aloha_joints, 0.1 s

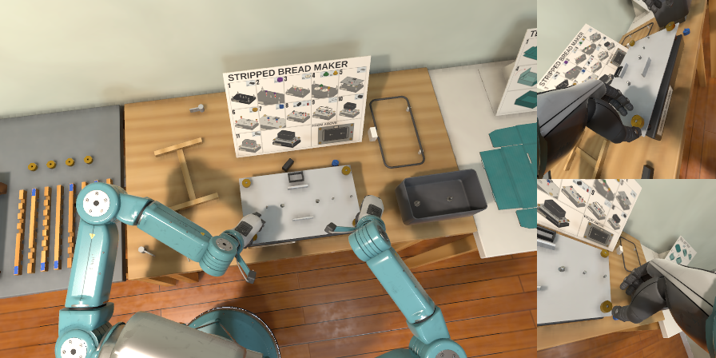R joints 102 61 -75 113 62 -87 62, 560 -305 165, 0 0 -100, 97 -22 0, 34, tips 15 22 124, 24 72 126, 6 71 125. L joints 116 15 -95 121 63 -84 94, 443 -26 126, 0 0 -100, -97 26 0, 35, tips 15 -22 125, 24 -72 126, 6 -71 126. Torso joints 209. Base. Camera 268 -124 1195, 31 8 -95, 26 -97 0
[2.020, 0.260, -1.653, 2.107, 1.104, -1.461, 1.649, 0.36, 0.015, -0.022, 0.125, 0.024, -0.072, 0.126, 0.006, -0.071, 0.126, 1.780, 1.067, -1.307, 1.965, 1.090, -1.516, 1.078, 0.36, 0.015, 0.022, 0.124, 0.024, 0.072, 0.126, 0.006, 0.071, 0.125, 0.209, 0.000, 0.000, 0.000]

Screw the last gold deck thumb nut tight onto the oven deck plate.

[2.023, 0.201, -1.649, 2.075, 1.125, -1.566, 1.798, 0.36, 0.015, -0.022, 0.125, 0.024, -0.072, 0.126, 0.006, -0.071, 0.126, 1.779, 1.068, -1.307, 1.965, 1.090, -1.515, 1.078, 0.36, 0.015, 0.022, 0.124, 0.024, 0.072, 0.126, 0.006, 0.071, 0.125, 0.209, 0.000, 0.000, 0.000]
